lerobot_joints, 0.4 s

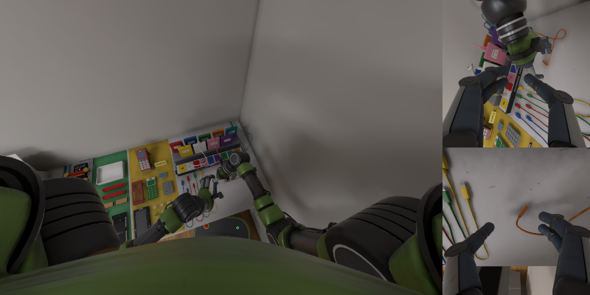R joints -26 -3 89 40 -87 88, 371 -1 49, 0 0 -100, 43 -90 0, 74, tips 0 -46 146, 12 45 147, -12 45 147. L joints -47 -40 133 6 -64 56, 311 54 201, 81 -18 -55, -57 -43 -70, 25, tips 0 22 145, 12 -21 147, -12 -20 146. Torso joints 816. Base. Head 3 62. Camera 96 4 953, 47 2 -88, 5 -100 0
{"right_j1.pos": -25.7, "right_j2.pos": -3.0, "right_j3.pos": 89.4, "right_j4.pos": 40.3, "right_j5.pos": -87.2, "right_j6.pos": 87.7, "right_grip.pos": 59, "right_thumb_x.pos": 0.0, "right_thumb_y.pos": -46.4, "right_thumb_z.pos": 145.5, "right_index_x.pos": 11.5, "right_index_y.pos": 44.8, "right_index_z.pos": 146.8, "right_middle_x.pos": -11.5, "right_middle_y.pos": 45.0, "right_middle_z.pos": 146.7, "left_j1.pos": -47.4, "left_j2.pos": -40.0, "left_j3.pos": 132.7, "left_j4.pos": 6.1, "left_j5.pos": -64.1, "left_j6.pos": 56.0, "left_grip.pos": 20, "left_thumb_x.pos": 0.0, "left_thumb_y.pos": 21.8, "left_thumb_z.pos": 145.5, "left_index_x.pos": 11.5, "left_index_y.pos": -20.7, "left_index_z.pos": 146.6, "left_middle_x.pos": -11.5, "left_middle_y.pos": -20.4, "left_middle_z.pos": 146.4, "t1.pos": 815.8, "forward.pos": 0.0, "left.pos": 0.0, "turn_left.pos": 0.0, "pan.pos": 2.8, "tilt.pos": 61.9}

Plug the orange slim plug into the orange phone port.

{"right_j1.pos": -24.4, "right_j2.pos": -3.1, "right_j3.pos": 91.4, "right_j4.pos": 40.2, "right_j5.pos": -84.3, "right_j6.pos": 94.2, "right_grip.pos": 33, "right_thumb_x.pos": 0.0, "right_thumb_y.pos": -28.1, "right_thumb_z.pos": 129.4, "right_index_x.pos": 11.5, "right_index_y.pos": 26.2, "right_index_z.pos": 131.0, "right_middle_x.pos": -11.5, "right_middle_y.pos": 26.3, "right_middle_z.pos": 130.9, "left_j1.pos": -47.4, "left_j2.pos": -40.0, "left_j3.pos": 132.7, "left_j4.pos": 6.1, "left_j5.pos": -64.1, "left_j6.pos": 56.0, "left_grip.pos": 20, "left_thumb_x.pos": 0.0, "left_thumb_y.pos": 21.6, "left_thumb_z.pos": 145.4, "left_index_x.pos": 11.5, "left_index_y.pos": -20.8, "left_index_z.pos": 146.6, "left_middle_x.pos": -11.5, "left_middle_y.pos": -21.0, "left_middle_z.pos": 146.1, "t1.pos": 815.8, "forward.pos": 0.0, "left.pos": 0.0, "turn_left.pos": 0.0, "pan.pos": 2.7, "tilt.pos": 61.8}
